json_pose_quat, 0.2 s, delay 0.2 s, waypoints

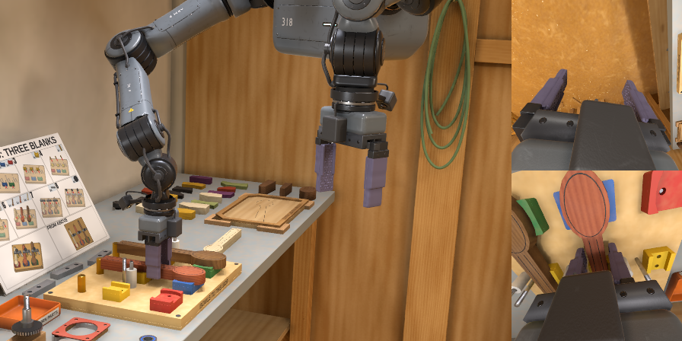R 356 -131 915, 0 0 -100, 82 58 0, 38. L 317 378 1194, 0 0 -100, 0 -100 0, 94. Base. Camera 1069 1159 1456, -58 -78 -22, -81 59 4
{"right": {"position": [0.356, -0.131, 0.915], "rotation": [0.002, -0.460, -0.888, -0.001], "gripper": 0.038}, "left": {"position": [0.317, 0.378, 1.194], "rotation": [0.000, -1.000, 0.000, 0.000], "gripper": 0.094}, "base": [0.000, 0.000, 0.000]}

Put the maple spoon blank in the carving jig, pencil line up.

{"right": {"position": [0.350, -0.135, 0.949], "rotation": [-0.003, -0.464, -0.886, -0.001], "gripper": 0.032}}
